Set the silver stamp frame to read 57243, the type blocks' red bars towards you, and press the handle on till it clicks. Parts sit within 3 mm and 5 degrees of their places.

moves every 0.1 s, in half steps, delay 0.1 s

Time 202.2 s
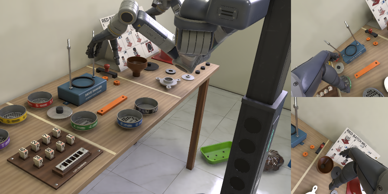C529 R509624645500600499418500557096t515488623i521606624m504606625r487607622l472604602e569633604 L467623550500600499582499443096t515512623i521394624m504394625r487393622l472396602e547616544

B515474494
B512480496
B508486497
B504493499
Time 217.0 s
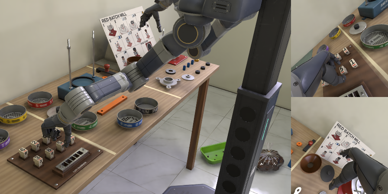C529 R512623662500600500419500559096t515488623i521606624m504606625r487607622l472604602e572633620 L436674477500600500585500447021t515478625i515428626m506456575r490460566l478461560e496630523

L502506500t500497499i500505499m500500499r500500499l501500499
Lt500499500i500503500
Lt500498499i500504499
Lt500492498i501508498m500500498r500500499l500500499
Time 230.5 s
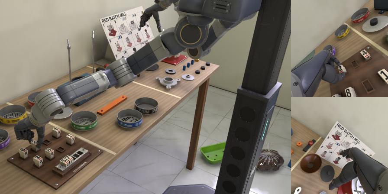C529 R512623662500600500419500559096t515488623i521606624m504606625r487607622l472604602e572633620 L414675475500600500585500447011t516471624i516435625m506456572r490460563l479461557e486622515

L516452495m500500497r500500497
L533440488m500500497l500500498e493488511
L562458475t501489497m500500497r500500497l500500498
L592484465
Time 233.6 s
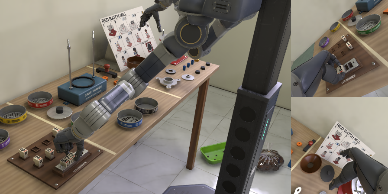C529 R512623662500600500419500559096t515488623i521606624m504606625r487607622l472604602e572632620 L449675461500600500585500448011t516471624i515435625m506455563r490458556l478458551e496632514

Lt500502500i500498500
L502494500t500503500i500497500
L502490500t500504500i500496500
L502480500t500512500i500488500m500501505r500500503l500501501
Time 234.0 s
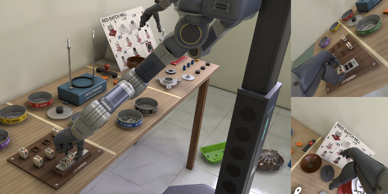C529 R512623662500600500419500559096t515488623i521606624m504606625r487607622l472604602e572632620 L449675461500600500585500448016t515474624i515432625m506455563r490458556l478458551e496632514

L500470504t500512500i500488500m500500506r500501504l500502505
L488462523t500510500m500500506r500500505l500501504e487486519
L473460548m500500506r500501504l500501503e491484535
L457474571m500501505r500500504l500500502e506488550
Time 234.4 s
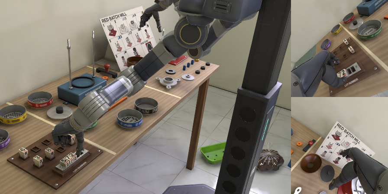C529 R512623662500600500419500559096t515488623i521606624m504606625r487607622l472604602e572633620 L447668465500600500586500448034t515487624i515420625m506456570r490458561l478460555e494631516

L448490586r500500502e516490555
L445498592r500500502l501500502e518490555
L447500592r500500502e518490551
L452504584l501500502e517490541
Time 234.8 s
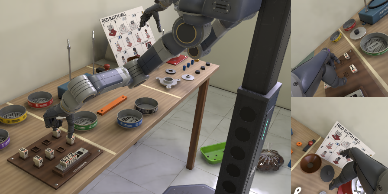C529 R512623662500600500419500559096t515488623i521606624m504606625r487607622l472604602e572633620 L435666484500600500585500448035t515488624i515419625m506457574r490459564l478460557e497628527

L459510569r500501501e514492531
L477520542r500501501
L491524517
L500516502l500501501
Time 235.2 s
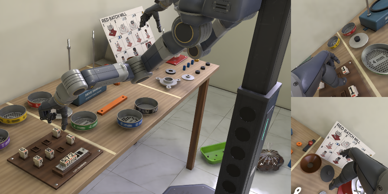C529 R512623662500600500419500559096t515488623i521606624m504606625r487607622l472604602e572633620 L428670497501600500585499448035t515488624i515419625m506457574r490459566l479460559e500627534

hold
hold
hold
hold
L500512500500502500500t500491500i500509500
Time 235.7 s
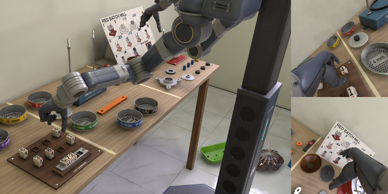C529 R512623662500600500419500559096t515488623i521606624m504606625r487607622l472604602e572633620 L428671497500600500585500448035t515488624i515419625m506457574r490460566l479461560e501628534

L500524500t500488500i500512500
L500522498t500488500i500512500
L502514498t500490500i500510500
Lt500493500i500504500
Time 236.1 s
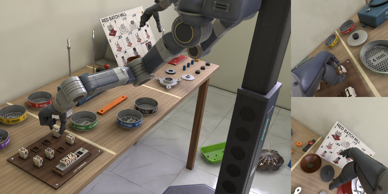C529 R512623662500600500419500559096t515488623i521606624m504606625r487607622l472604602e572633620 L427675497500600500585500447017t515476624i515431625m506457574r490460566l479461560e502629533

L502500500t500498500i500504500
Lt500501500i500501500
Lt500496499i501507499m500500499r500500499l500499499
L502498500t501490497i502511497m500500497r500500497l501500497
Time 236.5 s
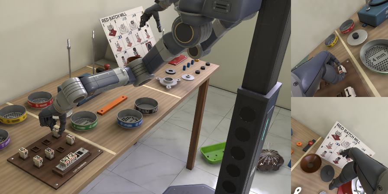C529 R513623662500600500419500559096t515488623i521606624m504606625r487607622l472604602e572633620 L427676497500600500585500447013t515474624i515434625m506457574r490460566l479461560e502629533

L502496500t501488497i502512497l501500497
L502488500t501487497i501512497m500500497r500500497l501500497
L502476500t501488497m500500497r500500497l501500497
L506456496m500500497r500500497e486486507
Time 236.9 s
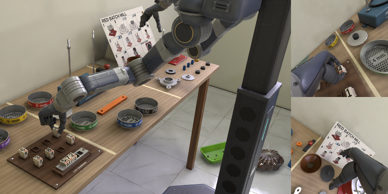C529 R512623662500600500419500559096t515488623i521606624m504606625r487607622l472604602e572633620 L427674497500600500585500447011t515472624i515436625m506457570r490460562l479461556e502629533

L511444487i502512496m500500497r500500497l500500498e480482505
L529456462
L550476438m500500497r500499497l500499498
L559492425
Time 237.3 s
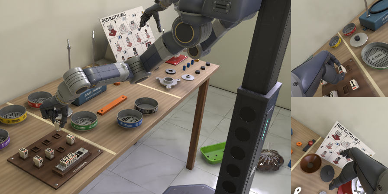C529 R512623662500600500419500559096t515488623i521606624m504606625r487607622l472604602e572633620 L432665491500600500585500448011t515472624i515436625m507457567r490460559l479461554e499627533

L560498423e487510463
L558500423500498500500m500499498r499499498l500499499e485506461
L559502425e487508457
L552508438
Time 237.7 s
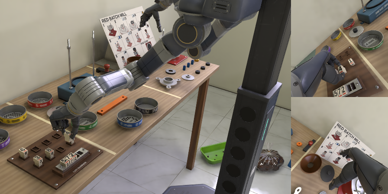C529 R512623662500600500419500559096t515488623i521606624m504606625r487607622l472604602e572633620 L445664474500600500586500448011t515472624i515436625m507456564r490459557l479459552e497629525

L538514451m500499499r500498499l500499499
L522520472
L509522491
L504514500
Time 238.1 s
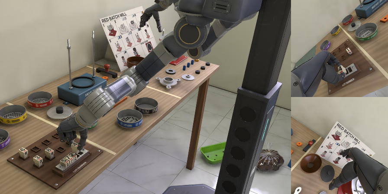C529 R512623662500600500419500559096t515488623i521606624m504606625r487607622l472604602e572633620 L452668465500600500586500448012t515472624i515436625m507455563r490457556l478458551e496632517

hold
L502498500
hold
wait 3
L502500500502500500500
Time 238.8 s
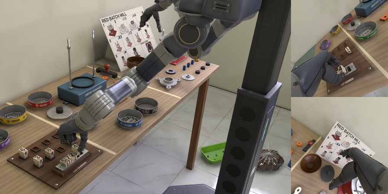C529 R512623662500600500419500559096t515488623i521606624m504606625r487607622l472604602e572633620 L452669465500600500586500448012t515472624i515436625m507455563r490457556l478458551e497632517

L502504500
L502508498
L502512500
L502516500
